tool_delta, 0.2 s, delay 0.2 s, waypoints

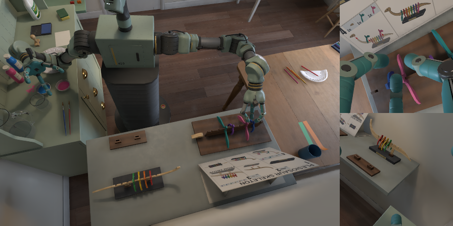R -537 756 511, 69 7 -72, -72 18 -67, 142, tips 0 -82 147, 71 41 147, -71 41 147. L 433 813 369, 13 76 -64, -98 -1 -20, 25, tips 0 21 147, 17 -10 146, -18 -10 146. Base. Camera 1017, 4 90 43, 100 -5 0

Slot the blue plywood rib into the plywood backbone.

R500500500 L455435526503495498501t500500500i499500500m500501500 B500499500
